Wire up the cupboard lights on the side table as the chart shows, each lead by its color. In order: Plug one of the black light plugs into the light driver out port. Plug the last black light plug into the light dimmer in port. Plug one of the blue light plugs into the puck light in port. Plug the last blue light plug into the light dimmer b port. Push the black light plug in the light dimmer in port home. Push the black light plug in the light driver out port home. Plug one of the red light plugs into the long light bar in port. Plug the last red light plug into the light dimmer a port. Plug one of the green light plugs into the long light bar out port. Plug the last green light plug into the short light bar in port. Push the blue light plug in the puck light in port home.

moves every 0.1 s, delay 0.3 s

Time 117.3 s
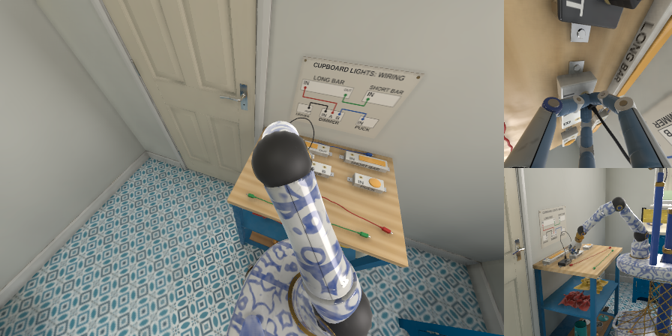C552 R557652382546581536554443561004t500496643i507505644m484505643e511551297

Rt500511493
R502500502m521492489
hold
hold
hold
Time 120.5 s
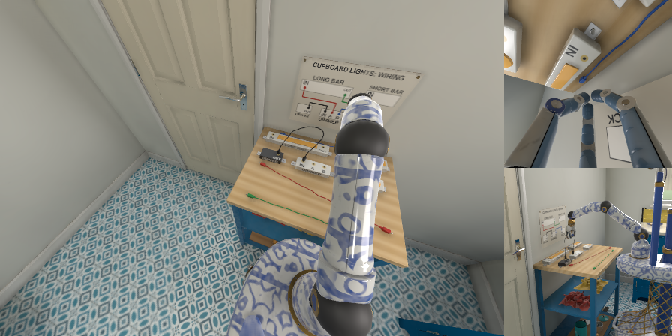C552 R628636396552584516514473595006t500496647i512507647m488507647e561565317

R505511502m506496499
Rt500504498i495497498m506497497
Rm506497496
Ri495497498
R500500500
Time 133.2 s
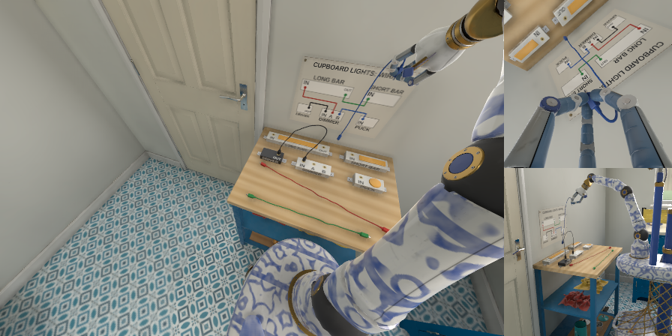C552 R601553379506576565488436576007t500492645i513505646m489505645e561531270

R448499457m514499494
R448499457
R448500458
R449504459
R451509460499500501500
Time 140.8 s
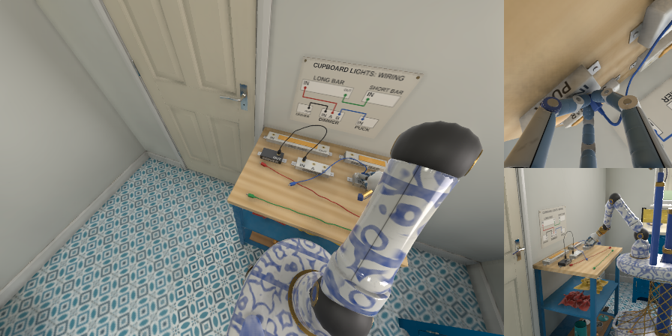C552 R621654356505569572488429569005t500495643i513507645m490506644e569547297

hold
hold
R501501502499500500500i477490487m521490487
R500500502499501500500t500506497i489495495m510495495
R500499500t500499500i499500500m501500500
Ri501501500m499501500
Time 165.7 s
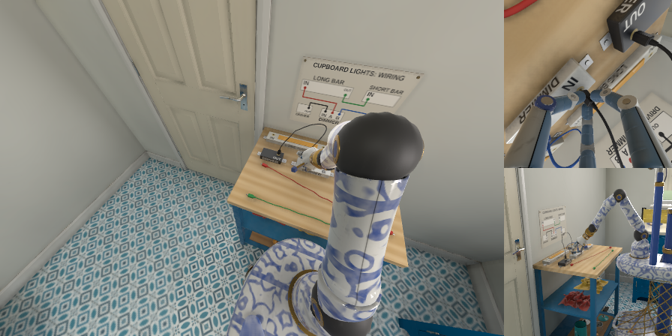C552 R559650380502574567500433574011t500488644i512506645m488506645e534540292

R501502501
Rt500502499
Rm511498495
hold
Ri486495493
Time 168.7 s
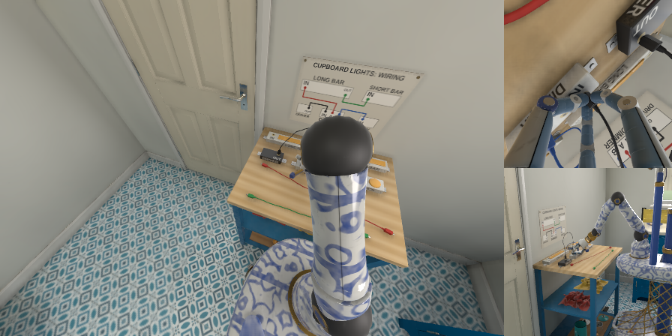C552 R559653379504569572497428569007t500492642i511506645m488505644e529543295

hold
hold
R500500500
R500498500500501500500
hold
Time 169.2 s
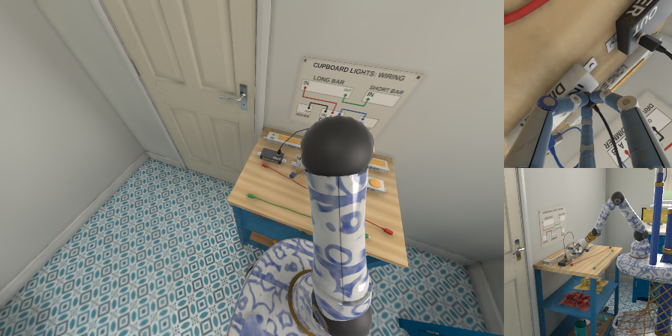C552 R559653379504569573497428569006t500492642i511506645m488505644e529543295

Rt500510494i479490486m522492487
R500499500
hold
hold
hold
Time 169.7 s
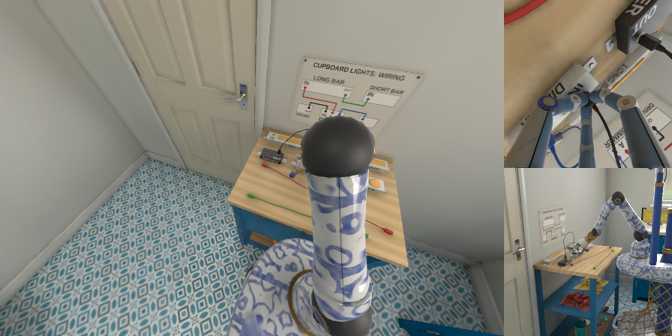C552 R559652379505569572497428569006t500492642i511505645m488504645e529543295

R500497500
R500496500500499500500
hold
hold
Rt500511493i478493486m522494486
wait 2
R500500500
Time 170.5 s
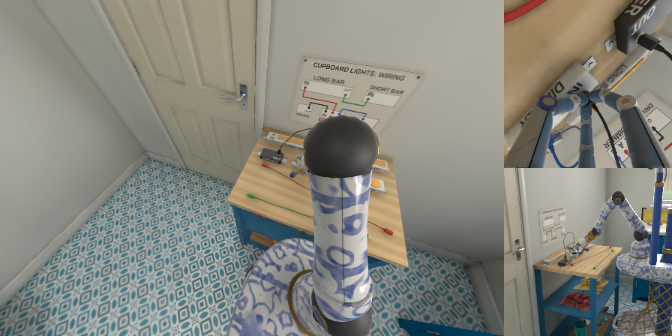C552 R559652379504569572497428569006t500491642i511504645m488503645e530542294

R500502500t500509495i483494490m516494490
Rt500503499i494498497m506498497
Rt500499501i501500500m499500500
Rt500498501i501500500
Rt500497501i501500500m499500500
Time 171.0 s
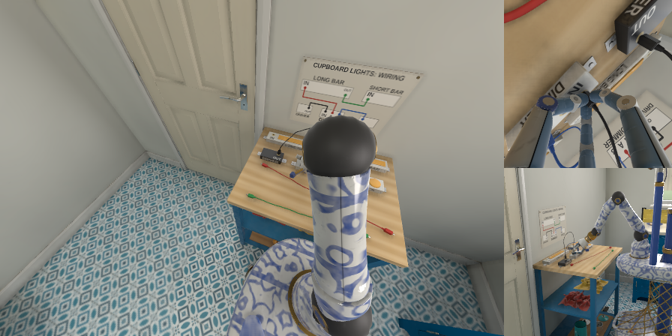C552 R559652379504569572497428569006t500492642i512505645m488504645e529543295

Rt500496500i502501499m499501499
hold
hold
Rt500501500
Rt500501500
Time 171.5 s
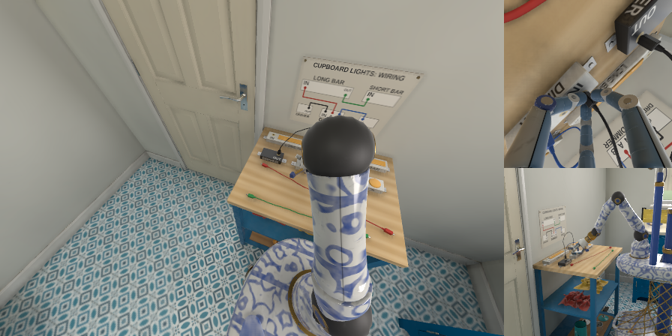C552 R559652379504569572497428569013t500488642i514506645m485505645e529543295

R500500498
R499497492
R497493485
R491487480499497500500e499486477
R483484479497493500500t500498501i501501501m499501501
R475483488494486500500t500495503i502502502m498503502
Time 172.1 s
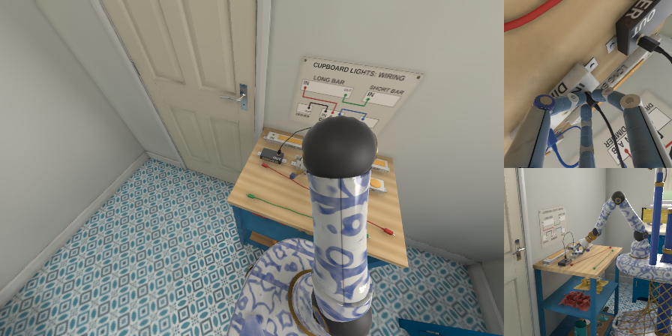C552 R559651376504569572497428569013t500488642i515507644m485505644e529541292

R471484501492480500500t500493504i502503502m498504502
R471488514492477500500t500494503i502502501
R471492520493477500500t500496501
R474499522494480501500i501501500m499501500e506508519
R479503522496484501500m499501500
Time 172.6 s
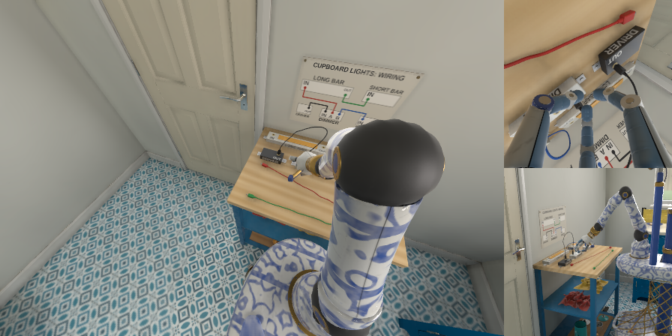C552 R546643373487575565478434572021t500482646i517509646m483509646e536534282

R485505519498489502500
R489506515499493501500
R495504509
hold
R500499500
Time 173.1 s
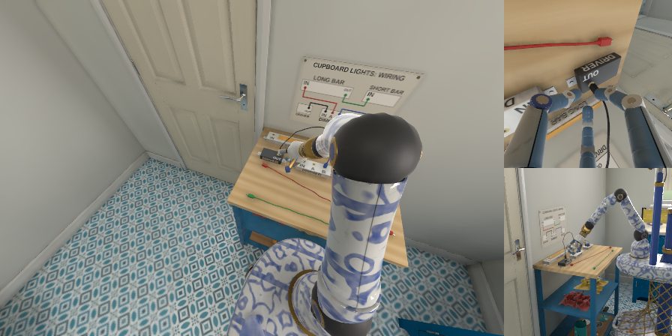C552 R536645383470579554461438568024t500480646i518510646m482510646e537539292

hold
R500500501
R498502504
R496504508
R494506512
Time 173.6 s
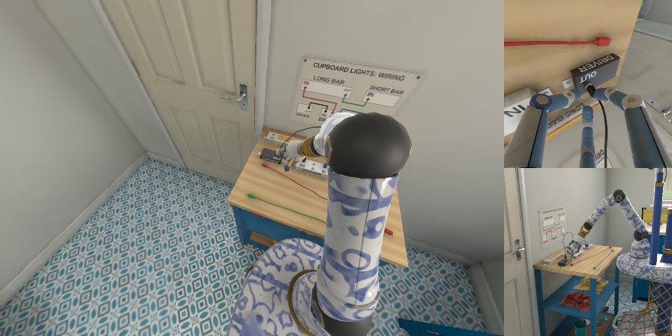C552 R535645384470579554461438568024t500480646i518510646m482510646e537540292

R493507513m501500500
R494507512t500503499i495497498m505498498
R495506509t500501500i499499500m502499500
R497504506t500502500i497498499m503499499
R498503504t500500501i501501501m499501501
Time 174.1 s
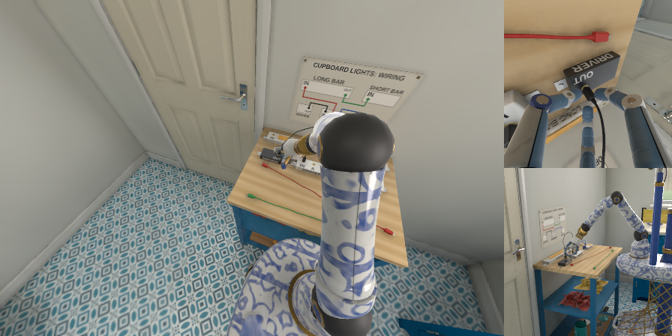C552 R532648389470579554461438568023t500481646i517510646m483510646e535543297

Rt500501499i498499499m502499499
Rt500499501i501501501m499500501
hold
Rt500501501i500500501m501499501
Rt500505500i496498500m504498500
Rt500506500
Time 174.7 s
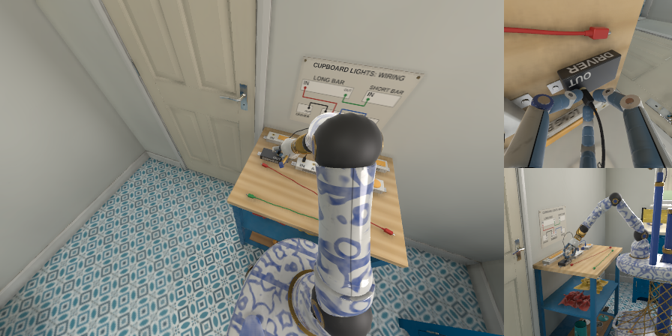C552 R531650391470579554461438568021t500481647i516509646m484509647e535545299

Rt500505500i496497500
Ri500499500m500500499
Rt500503498i495497497m506497497
Rt500507496i490495494m511494494
Rt500509495i487494493m514492493
Ri488495494
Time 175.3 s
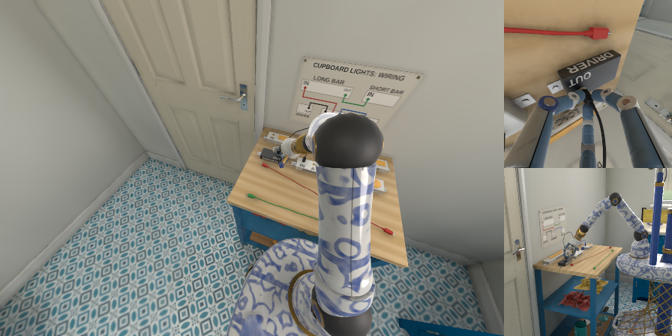C552 R531650391470579554461438568014t500487647i513507647m486508647e535545299

hold
hold
Ri488496494
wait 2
Rt500513493i482493489m519490488
R500500500t500517490i476490485m524487484
R500501500t500517490i476490484m524487483
R499502500t500514492i479492487m522488486
R499503500t500510494i483495490m518491489
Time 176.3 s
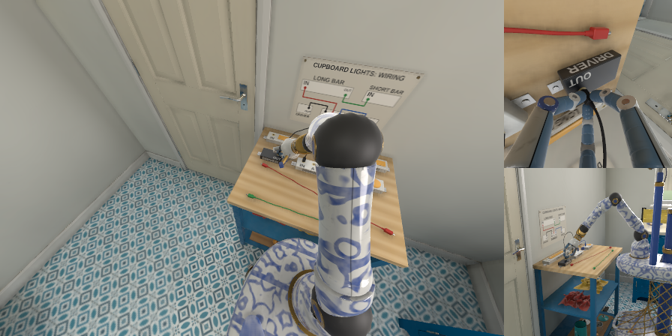C552 R531650391470579554461438568009t500489645i511505645m488507646e535545299

R499505501t500511494i482494489m519490488
R499506501t500512493i479492487m522489486
R499507501t500513493i477489485m524487484
R499508501t500514492i476488483m525486482
R499509502
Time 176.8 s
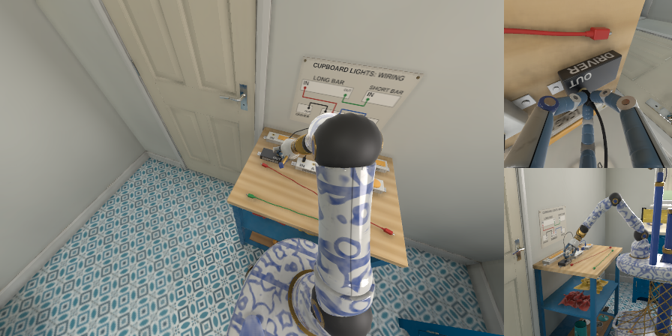C552 R531650391470578554461438568009t500490644i511507645m488507646e535545300

R499509502
Rt500514492i478486484m524486483
hold
hold
R499502502t500506497i488495494m513492493
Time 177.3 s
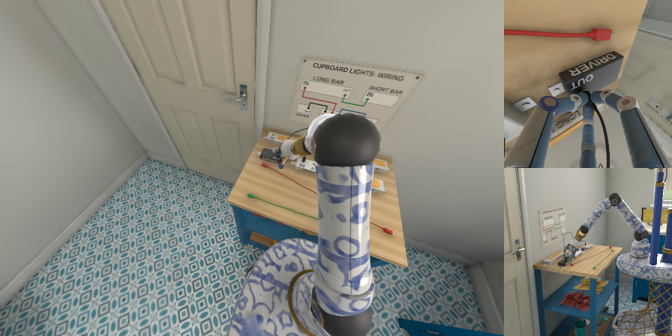C552 R531651391470578555461438568008t500492643i511507645m488508646e535546301

R499499501t500499500i500502500m501500500
R500499500t500498500m499501500
R500498500t500498500i501503500m499501500
R500489499t500498500i501503500m499501499
R501478497t500497500i502503500m499502499
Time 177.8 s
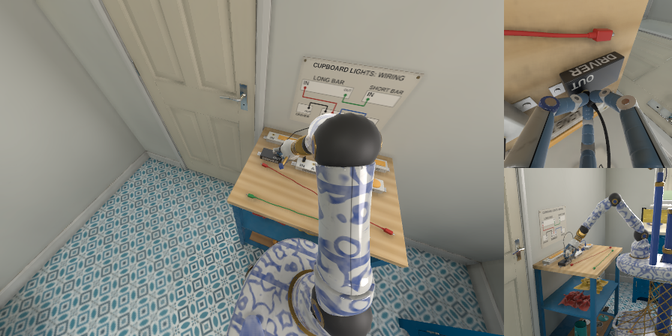C552 R531651391470579554461438568009t500491643i512505645m487507646e535545300

R501466493t500491502i506504501m495504500
R501459491499501501500t500493502i504502501m497502501e498483473
R500458490497508507500t500489502i507504501m493504501e497484472
R499462489494515512500t500490501i507504500m492504500
R498470490491519516500t500491501i506503500m494503500
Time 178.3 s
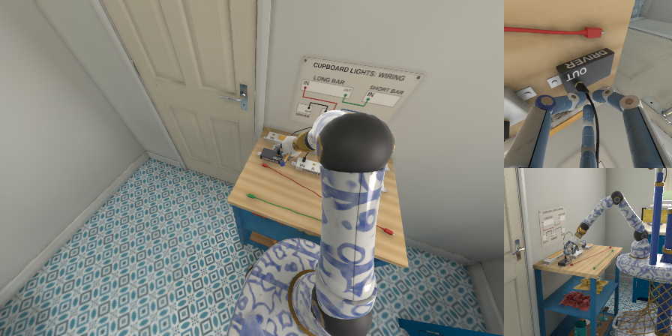C552 R531641389470578554461438568020t500485644i516510646m483510646e535539291

R497478491490521518500i504502500
R497484492489522519500
R497487492489522519500
R497490493489521519500
R497492494489521518500
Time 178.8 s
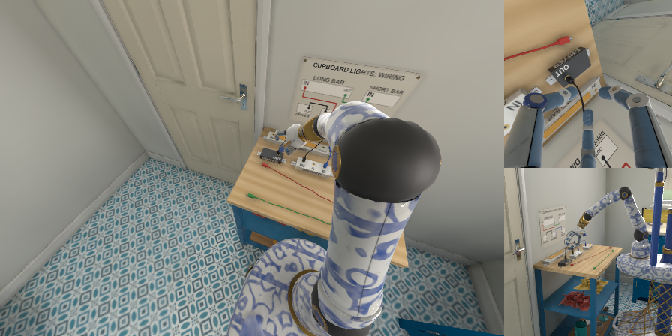C552 R531624384467578554499443582039t500473646i523514646m476514646e535534281

R497494494489521518500
R497495493488522518500
R497497494488522518500
R497498494488521518500
R497499494488521518500
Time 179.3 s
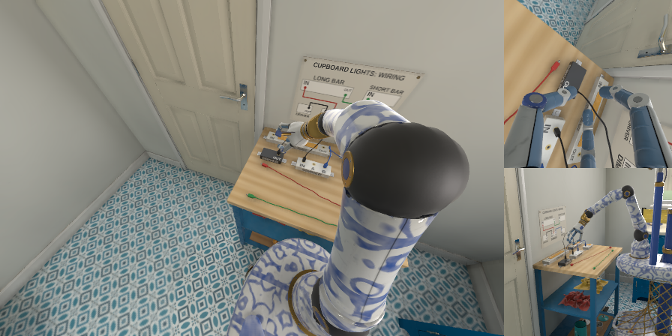C552 R529620380462576552547467582040t500472646i524514646m476514646e536532278

R497500494487521518500
R496502495487521518500e496500501
R496504495487521518500
R496505495487520518500
R497506494486520518500
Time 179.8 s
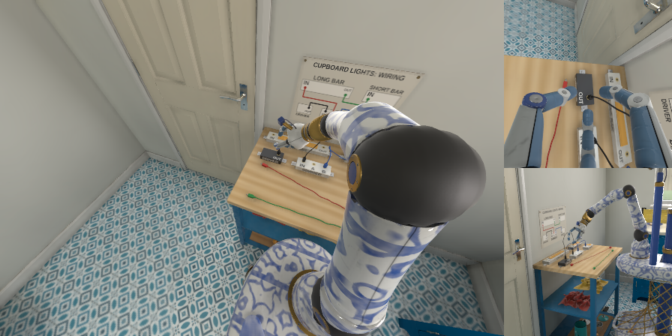C552 R527619377457575551580505560040t500472646i524514646m476514646e536532276

R496507495486520517500
R496508495486521517500
R496510496485520517500
R496513496485520517500
R496516496485520517500
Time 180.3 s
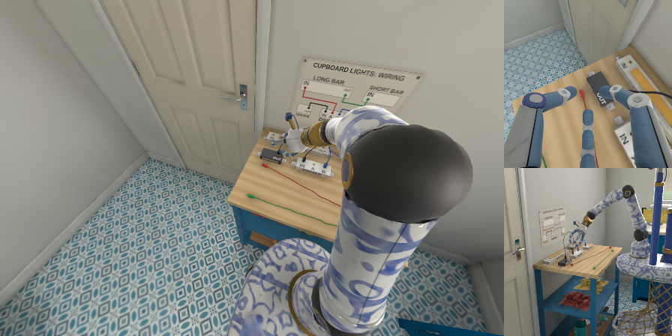C552 R525622374453573550588542522040t500472646i524514646m476514646e535532278

R496518496485520517500
R496523496485520517500
R496527497486518516500e491511519
R496532498489514512500
R496534499492509508500
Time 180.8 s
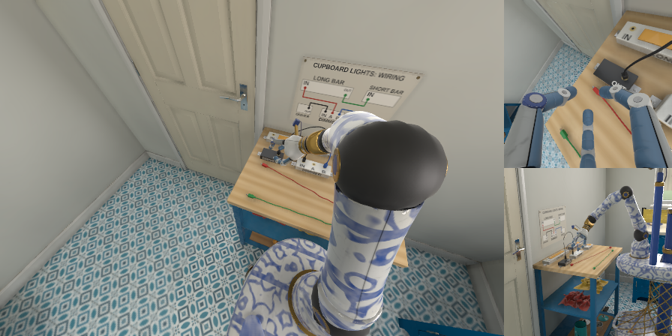C552 R523631372448571548570567476040t500472646i524514646m476514646e533535283

R498531500496505504500
R499524500
R499513500
hold
hold
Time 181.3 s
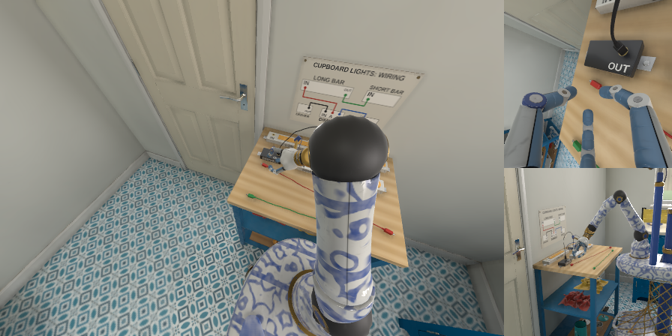C552 R521647371446570547552572453040t500472646i524514646m476514646e530542294

hold
R498500502t500504500i496498500m504498500
R495501505
R492503508t500504500i496498500m504498500
R491504509i498498499m503498499
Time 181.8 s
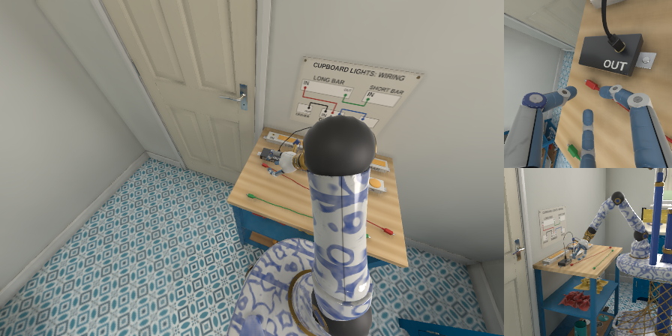C552 R520649372446570547552572454039t500473646i524514646m476514646e529543295

R490504509501499500500t500505498i494496497m507496497
R490504509t500501500i499499500m501499500
R492505508t500504499i495497499m504497499
R494506507t500499501i502501502m497501502
R497508504
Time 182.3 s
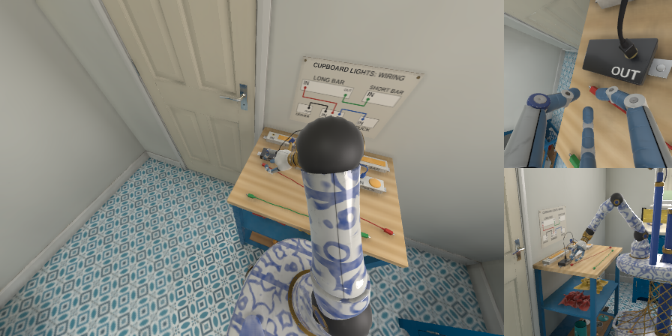C552 R516651376445569547552572455024t500479645i517510645m483510645e527545298

R500509501t500498501
R501509500
R500509500
R500508500e495506505
R500507500
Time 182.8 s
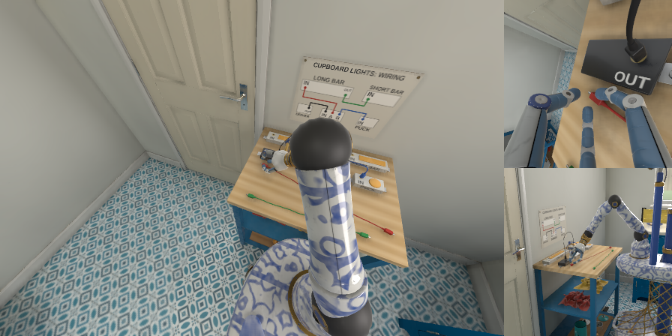C552 R514654378445569547552572455028t500478646i519511647m481511647e526548301

R500505500
R500504500t500503500i498499500m503499500
R500503500t500505500i496497500m505498500
R500504500t500505500i496498500
R500504500t500505500i496498500m505498500
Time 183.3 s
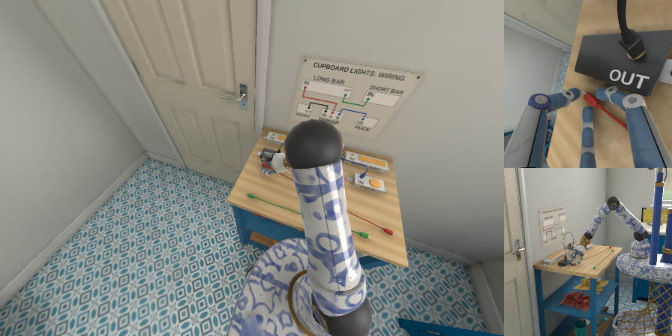C552 R514658378445569547552572455027t500478647i519510646m481510647e525551304

R500504500t500505500i496499500m504499500
Rt500505500i496500501m504500501
R500503500t500505500i500503501m500503501
Rt500505500
R499503501t500501500i498503500m502502500
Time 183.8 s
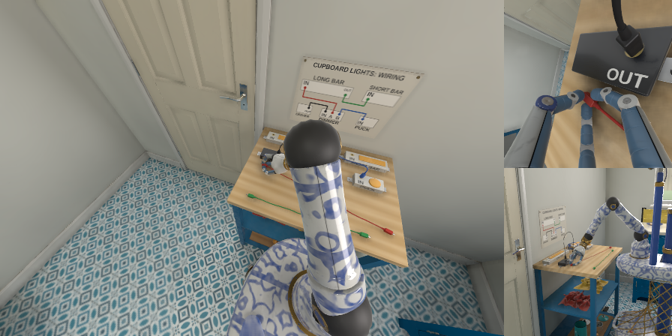C552 R514659378445569547552572455012t500487647i514504646m487504646e525551304

Rt500503498i493500498m507500498
Rt500507496i488497495m511497495
Rt500509494i486495493m514495493
Rt500509495
R500501500t500508496i487496494m513496494
R499495501
R497486503500500499500
R496476507501499498500
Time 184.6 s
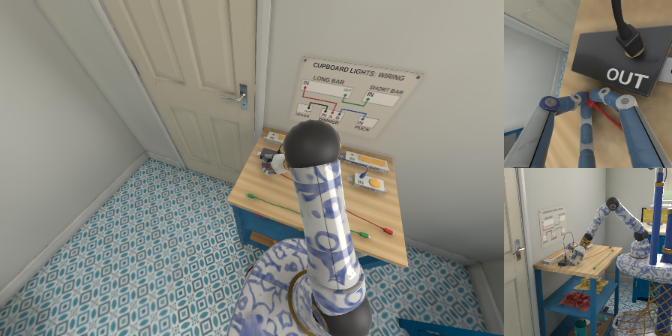C552 R514660378445569547552572455007t500490645i512503646m488503646e525552305

R497469511502497496500t500504498i487495493m514495493
R499468515506493490500
R500471518511488484500i486495493
R501475520513484479500m515496492e491495489
R502479520513483478500e489498493
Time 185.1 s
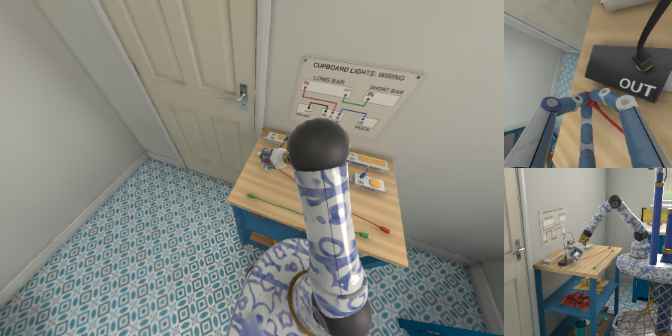C552 R513649381447570547557571458006t500493645i512504646m488504646e525546298

R503483520512483477500
R504485519512483477500i486496493
R505487519511483477500
R505488519511482477500
R505490519510482477500m514497493
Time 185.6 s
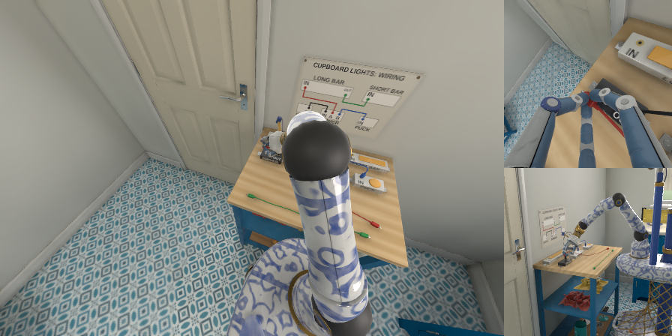C552 R514638392461577550587549494006t500493645i512504646m488504646e521545295

R505491519509482477500
R505493519508482477500t500503499m515497493
R506494519507482476500
R507495519506482476500m515497492
R506496518505481476500t500503498e488513508
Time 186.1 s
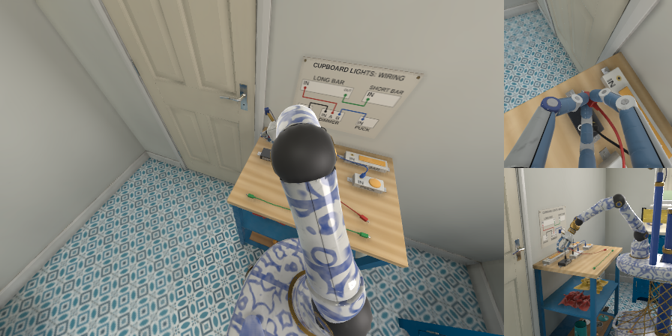C552 R517633402476581554595508530006t500493645i512505646m488504646e517548296

R506498518505481476500m516497492
R506500519504481476500m515497492
R507501519503482476500
R507504519502482475500
R506507518502481475500
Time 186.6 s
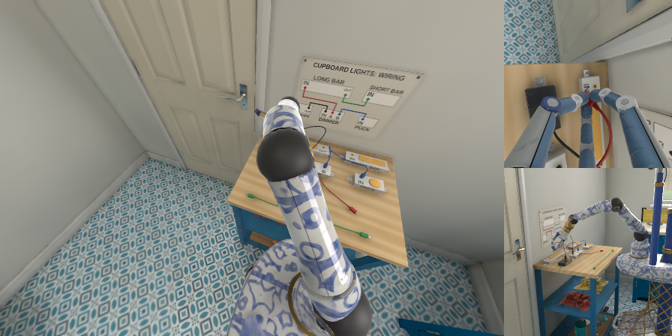C552 R520631412492582557573466559006t500492645i512505646m488504646e512554301

R507511518501482477500m516498492
R507517517500486481500t500502499
R505523515500490486500t500506497i487495493m513495493
R503524510500495492500
R503521505
